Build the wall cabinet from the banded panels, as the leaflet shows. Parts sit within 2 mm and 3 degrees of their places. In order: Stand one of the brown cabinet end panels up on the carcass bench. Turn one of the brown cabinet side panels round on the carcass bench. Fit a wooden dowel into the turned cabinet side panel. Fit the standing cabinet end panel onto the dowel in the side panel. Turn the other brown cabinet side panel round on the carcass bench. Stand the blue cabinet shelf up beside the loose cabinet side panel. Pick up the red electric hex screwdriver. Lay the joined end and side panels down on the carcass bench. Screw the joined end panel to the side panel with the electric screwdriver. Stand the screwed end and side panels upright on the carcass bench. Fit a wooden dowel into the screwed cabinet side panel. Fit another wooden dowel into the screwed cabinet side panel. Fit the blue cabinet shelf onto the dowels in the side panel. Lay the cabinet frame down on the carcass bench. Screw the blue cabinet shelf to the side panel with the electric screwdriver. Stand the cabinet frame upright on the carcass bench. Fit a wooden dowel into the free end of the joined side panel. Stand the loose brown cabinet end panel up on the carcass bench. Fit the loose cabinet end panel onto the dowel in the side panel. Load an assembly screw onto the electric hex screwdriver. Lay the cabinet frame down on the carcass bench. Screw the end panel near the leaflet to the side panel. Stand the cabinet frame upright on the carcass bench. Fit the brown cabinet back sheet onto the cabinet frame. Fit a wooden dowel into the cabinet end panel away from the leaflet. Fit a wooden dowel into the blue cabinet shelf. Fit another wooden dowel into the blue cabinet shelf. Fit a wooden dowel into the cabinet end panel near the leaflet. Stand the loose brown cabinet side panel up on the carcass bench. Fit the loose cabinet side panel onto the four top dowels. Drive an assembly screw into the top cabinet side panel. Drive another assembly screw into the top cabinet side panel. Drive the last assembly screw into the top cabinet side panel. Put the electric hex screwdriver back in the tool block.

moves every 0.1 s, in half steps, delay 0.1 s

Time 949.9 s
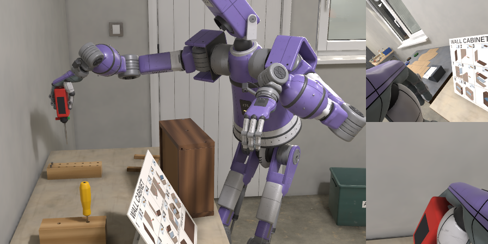C517 R386622688489598481411498545033t496522621i521565624m505573626r485567622e444598752 L546619574489597477540526588035t515478624i521429625m504428625r487428622e625616617

R455530530499536504500
R455530530499536504500
R456528528501536502500e499500468
R460532528501532502500e499500468
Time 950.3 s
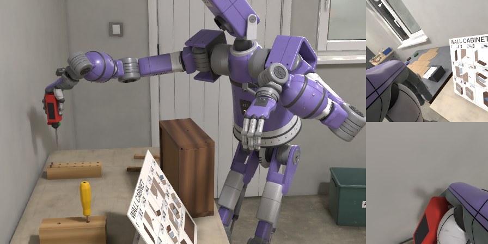C517 R376629695482597485427497568033t496522621i521565624m505573626r485567622e444600747 L546619574489597477540526588035t515478624i521429625m504428625r487428622e625616617

R466544529499526502500e503510478
R475548526499518502500e503514489
R488542519e502514501
R497528511 L502500501
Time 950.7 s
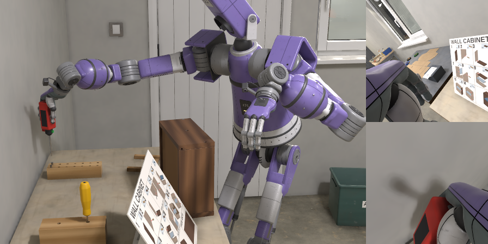C517 R368638702479597489442496581033t496522621i521565624m505573626r485567622e444602742 L545619573489597477540526588035t515478624i521429625m504428625r487428622e625616617

R501510504
R502502501
hold
hold
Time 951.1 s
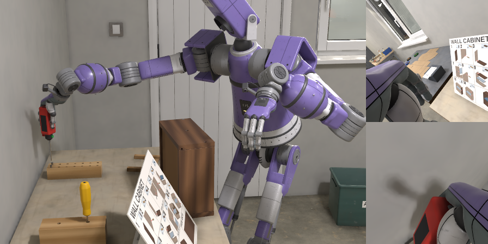C517 R368643703478597490442496581033t496522621i521565624m505573626r485567622e444603743 L546619574489597477540526588035t515478624i521429625m504428625r487428622e626616617

hold
R500504500498500501500
R498512499
hold
hold
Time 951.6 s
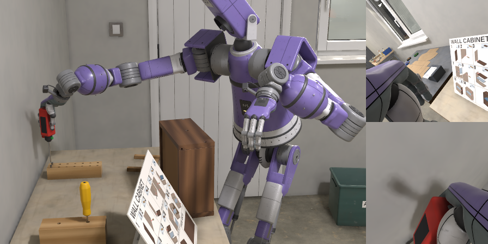C517 R367644703478597488442496581033t496522621i521565624m505573626r485567622e444604743 L546619574489597477540526588035t515478624i521429625m504428625r487428622e626617617

R502498501
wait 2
R500504506
R499512510499500502500
R498514508
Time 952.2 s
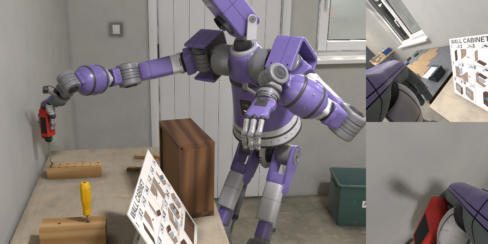C517 R367645703478597488442496581033t496522621i521565624m505573626r485567622e444605744 L546619574489597477540526588035t515478624i521429625m504428625r487428622e626616617

R499512504
R500512500
R501510498
R500512500
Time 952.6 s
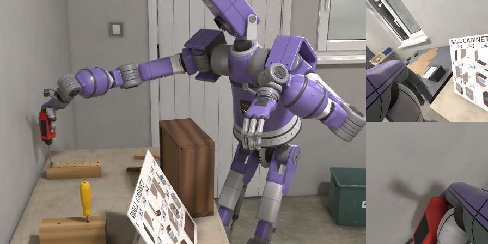C517 R367648704476596488442496581033t496522621i521565624m505573626r485567622e445606745 L546619574489597477540526588035t515478624i521429625m504428625r487428622e626616617

R499510502
R499510502
R499508504
hold
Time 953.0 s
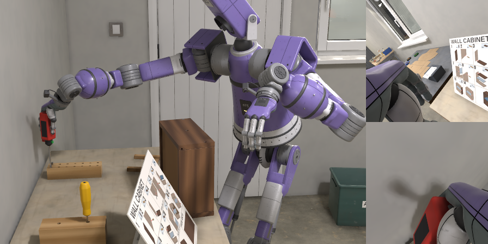C517 R367649704477596488442496582033t496522621i521565624m505573626r485567622e445606745 L546619574489597477540526588035t515478624i521429625m504428625r487428622e626616617

hold
R502508501
R502508499
R503508497
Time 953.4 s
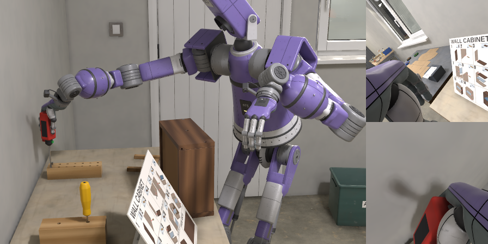C517 R367649705477596488442496581033t496522621i521565624m505573626r485568622e445606745 L546619574489597477540526588035t515478624i521429625m504428625r487428622e626617617

R501508496
R499508496
hold
R498508499
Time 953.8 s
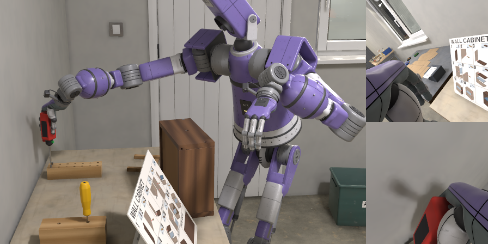C517 R367649704477596488442496581033t496522621i521565624m505573626r485568622e445606745 L546619574489597477540526588035t515478624i521429625m504428625r487428622e626617617

hold
hold
R499508502
hold
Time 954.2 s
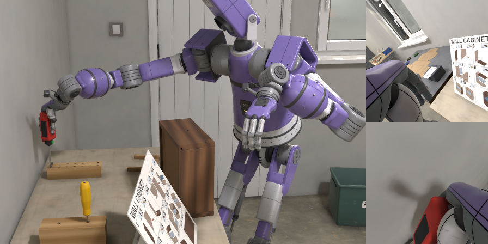C517 R367649704477596488442496581033t496522621i521565624m505573626r485568622e445606744 L546619574489597477540526588035t515478624i521429625m504428625r487428622e626617617

hold
hold
hold
hold
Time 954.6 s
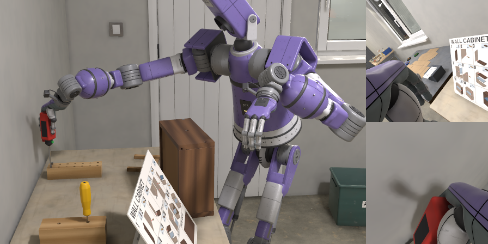C517 R367649704476596488442496581033t496522621i521565624m505573626r485568622e445606745 L546619574489597477540526588035t515478624i521429625m504428625r487428622e626617617

hold
Rt514547480m500480492
hold
hold
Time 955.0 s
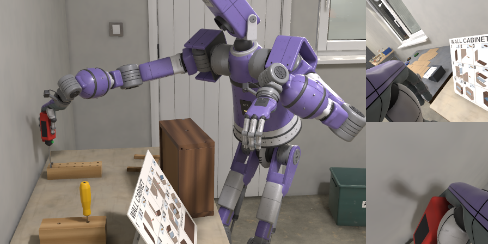C517 R367649704476596488442496581033t496522621i521565624m505573626r485568622e445606745 L546619574489597477540526588035t515478624i521429625m504428625r487428622e626617617

hold
hold
hold
R500504500
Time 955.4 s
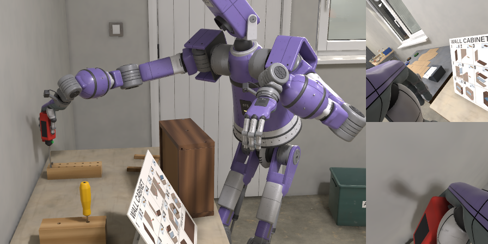C517 R367649704476596488442496581033t496522621i521565624m505573626r485568622e445606745 L546619574489597477540526588035t515478624i521429625m504428625r487428622e626617617

R500496500
R500488500
R500476500
R500470500
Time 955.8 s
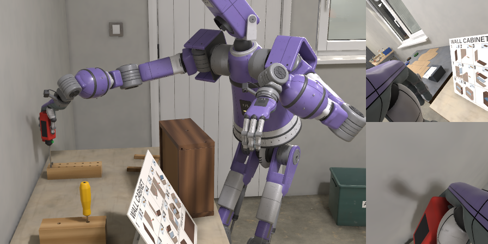C517 R367648704477597488442496581033t496522621i521565624m505573626r485568622e445606745 L546619574489597477540526588035t515478624i521429625m504428625r487428622e626617617

R500472500
R500474500
R502474501
R502474501
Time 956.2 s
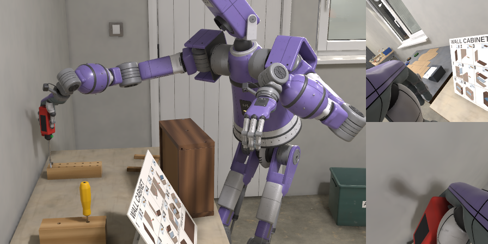C517 R367642704477597488442496581033t496522621i521565624m505573626r485568622e444604745 L546619574489597477540526588035t515478624i521429625m504428625r487428622e626616617

R500472500
R500468500
R500470500
R500482500
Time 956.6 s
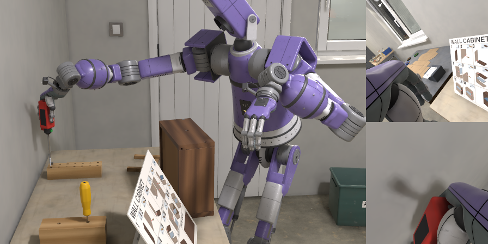C517 R367636704477597488442496581033t496522621i521565624m505573626r485568622e444602745 L546619574489597477540526588035t515478624i521429625m504428625r487428622e626616617

hold
R502498499
hold
R502496499 L499502502498500501500t500503500i500497500m500497500r500497500
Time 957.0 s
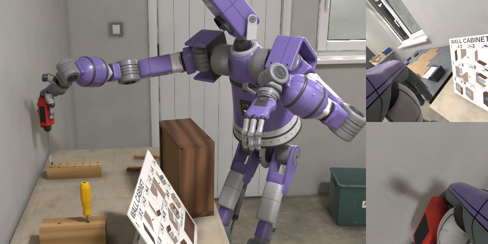C517 R367634704477597488442496581033t496522621i521565624m505573626r485568622e444601744 L546619574489597477540526588035t515478624i521429625m504428625r487428622e626617617

R511492491501490502500e499494516 L500514508491500503500t500505500i500495500m500495500r500494500
R523484480500480506500 L501528517482500505500r500495500
R533478472500474508500 L502540528473500506500
R541474467500466508500 L500550534467500507500
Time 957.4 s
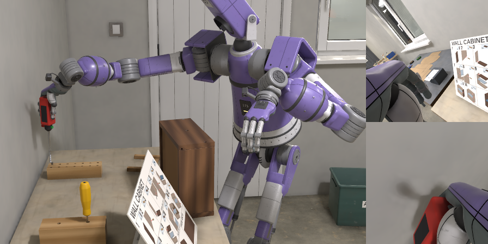C517 R369633702475596487436494577033t496522621i521565624m505573626r485568622e444601748 L545622575487594470540533586043t515482624i521424625m504424625r487423622e629618620

R542474465500464508500 L498552533466502509500
R540474464500464508500 L498552535466502509500
R540474464500464508500 L500552535466502509500
R542474465499464510500 L499550537465502510500e524540553
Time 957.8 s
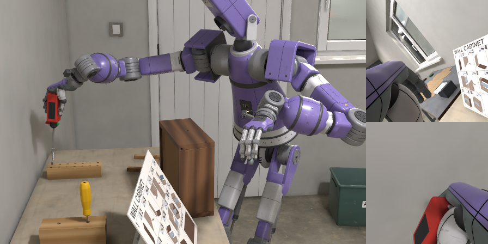C517 R378627694473594480419489558033t496522621i521565624m505573626r485568622e444600756 L545632582481583447537556574044t515483624i521424625m504423625r487423622e637625629

R542472465499464510500 L497542543467506513500e526534554
R541472467500466508500 L498532548468512515500e527526554
R543472467502466509500 L497524551472518517500e531512549
R547472470503464509500 L496512555478522518500
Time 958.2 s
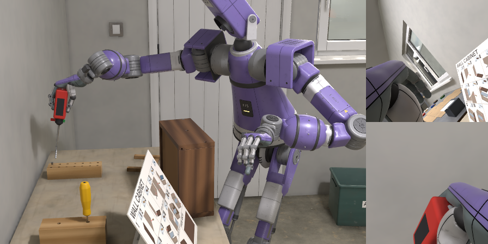C517 R387621686472592472408483534033t496522621i521565624m505573626r485568622e445599762 L544641591471565430534576556044t515483624i521424625m504423625r487423622e643633641

R550474473505466510500 L498502556482524518500
R552474474505466510500 L497498558484528518500
R553472476507464511500 L495494557486530519500
R556472479509466511500 L496494555488528519500e520480508
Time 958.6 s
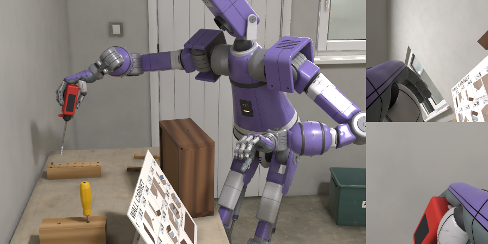C517 R398616679473591468404474508033t496522621i521565624m505573626r485568622e446598766 L543642603450549429532587538044t515483624i521424625m504423625r487423622e650631649

R556472481509466511500 L496494555488528519500
R556472481509466511500 L493494557486530519500
R556472481509466511500e502484509 L494494555486528519500
R558472480511466512500e500484506 L493496556486528519500
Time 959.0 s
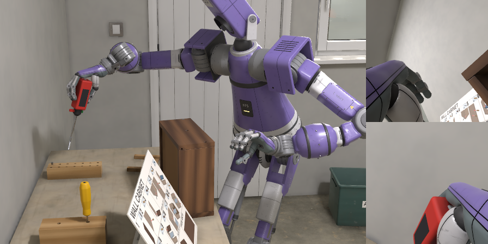C517 R410610675473591467408466481033t496522621i521565624m505573626r485568622e447595769 L541640616429534438525594522044t515483624i521424625m504423625r487423622e653627651

R556472481511468512500 L494496555487530517500
R556472481509466511500 L494494555488530519500
R556472479509466511500 L494494555488530519500
R556472481509466513500 L492494554486528519500
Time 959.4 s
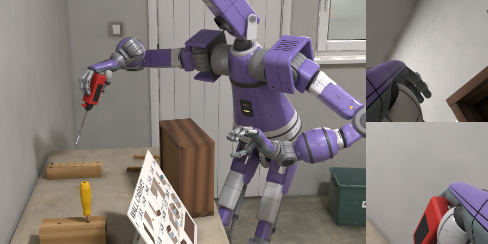C517 R423604670473591468420460456033t496522621i521565624m505573626r485568622e447593769 L539639629414517453515599508044t515483624i521424625m504423625r487423622e653627649

R556474481509466511500 L482494547487528517500
R553474483509468511500 L473496540489524515500
R533482489507480506500 L480496523493514508500
L494498507
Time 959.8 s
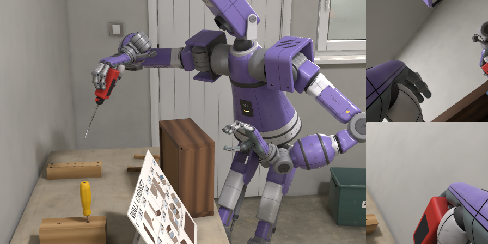C517 R435599666473590467438457434033t496522621i521565624m505573626r485568622e446592768 L535637640405501470502600497044t515483624i521424625m504423625r487423622e648632648

L500500500500502500500
Rm499480492r504490497
hold
hold
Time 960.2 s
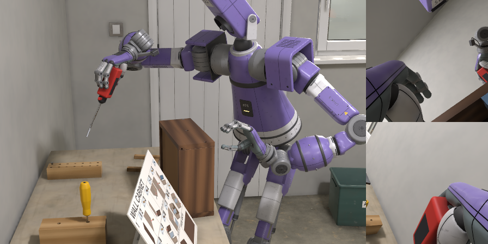C517 R436598666474591467440458432033t496521621i521565624m505573626r485567622e446592767 L534637641404500472501600496044t515483624i521424625m504423625r487423622e648632648

hold
hold
L501500498
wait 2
R502498501499500502500
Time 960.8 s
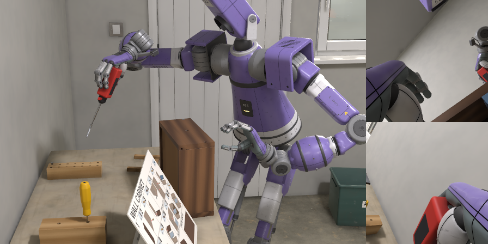C517 R436598666474591467440458432033t496521621i521565624m505573626r485567622e446592767 L534637641404500472501600496044t515483624i521424625m504423625r487423622e648632647

hold
R514492496503492503500 L490498497
R537482488506478508500 L473498494
R554474481509470511500 L472500496
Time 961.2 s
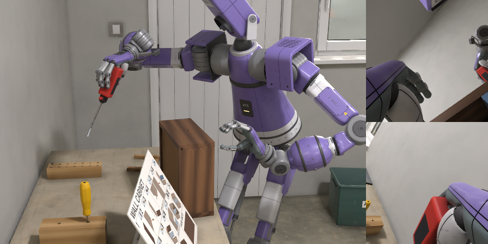C517 R439597665473591467444458429033t496521621i521565624m505573626r485567622e446591767 L532636641404500472501600496044t515483624i521424625m504423625r487423622e647633647

R556474479509468511500 L486500498
R558472482509466511500e493486475
R558472482511466512500e492484472
R557472484512466510500e493482469
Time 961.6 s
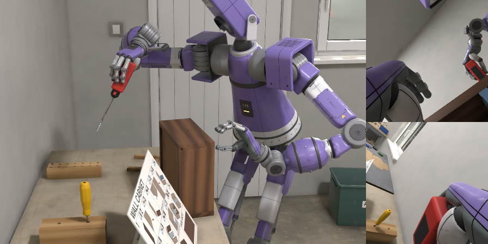C517 R451592661473591467467460415033t496521621i521565624m505573626r485567622e444590761 L529637640404500472501600496044t515483624i521424625m504423625r487423622e645636648

R557472484511466503500e494482465
R558474488513464498500e495486463
R557474492514466496500
R556474494515468492500
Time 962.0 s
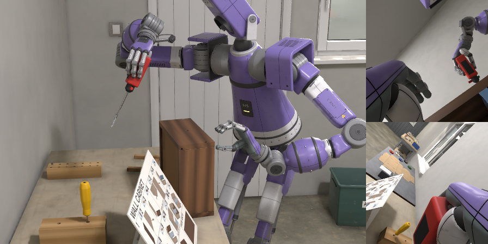C517 R464586658480593470492468406033t496521621i521565624m505573626r485567622e443586754 L529636640404500472501600496044t515483624i521424625m504423625r487423622e645636648

R554474495514470488500
R553476497515470486500
R553478497517470486500
R553478497517470486500
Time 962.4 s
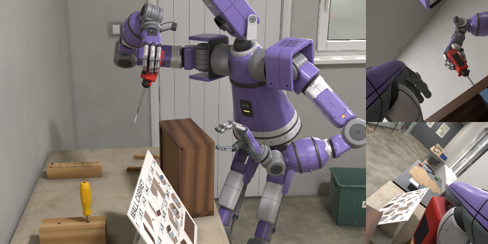C517 R477581657495597478513479403033t496521621i521565624m505573626r485567622e443583744 L529636640404500472501600496044t515483624i521424625m504423625r487423622e645636648

R551478497517470486500
R551478497517470484500
R551480497517472484500
R553478497517470486500
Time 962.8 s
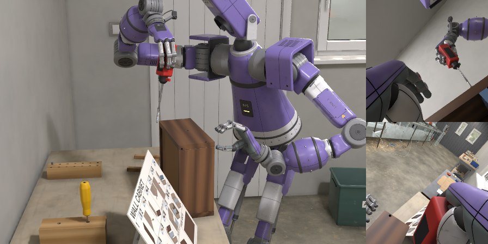C517 R489577657510599492533489406033t496521621i521565624m505573626r485567622e444580733 L529636640404500472501600496044t515483624i521424625m504423625r487423622e645636648

R554478495515470486500
R552488495515472486500
R549504498514474488500
R534522498511480491500
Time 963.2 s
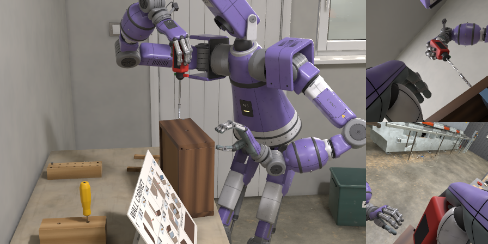C517 R501574657520598507553495415033t496521621i521565624m505573626r485567622e447578720 L529636640404500472501600496044t515483624i521424625m504423625r487423622e645636648

R517534499e499518498
R504528499
R499512502
hold
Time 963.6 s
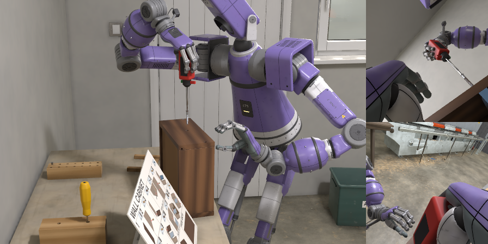C517 R504580657523597512558497418033t496521621i521565624m505573626r485568622e447581718 L529636640404500472501600496044t515483624i521424625m504423625r487423622e645636648

hold
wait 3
L499500502
hold
hold
